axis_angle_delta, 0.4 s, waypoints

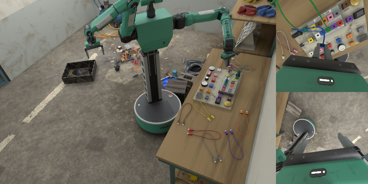R 261 -537 510, 0 0 -100, 0 -100 0, 110. L 479 520 223, 11 2 -99, 12 -99 -1, 15. Base. Camera 1817 -520 1471, -72 12 -68, 28 95 -12

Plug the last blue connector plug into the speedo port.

right position: 0.1 0.0 0.0; rotation: 0.87 -0.49 0.08 0.1
left position: -1.0 -12.3 -1.5; rotation: 0.14 -0.44 0.89 30.8; gripper: 0.8
base: 0.0 0.0 0.0
